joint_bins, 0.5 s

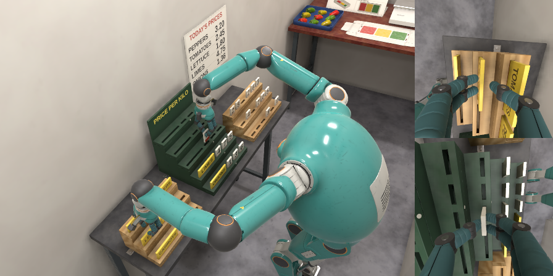R joints 136 33 -95 77 117 -82 -111, 509 43 181, 3 -2 -100, -100 1 -3, 3, tips 0 -10 145, 12 10 146, -12 10 146. L joints 64 111 -47 97 -73 74 8, 454 526 134, 16 0 -99, 99 -1 16, 19, tips 0 19 145, 12 -17 147, -12 -17 146. Torso joints 417. Base. Camera -150 945 1191, 43 -59 -68, -85 -53 -7

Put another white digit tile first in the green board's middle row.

128 125 126 125 129 129 126 0 128 128 128 128 128 128 128 128 128 128 128 128 128 128 128 128 39 128 128 128 128 128 128 128 128 128 127 128 128 128
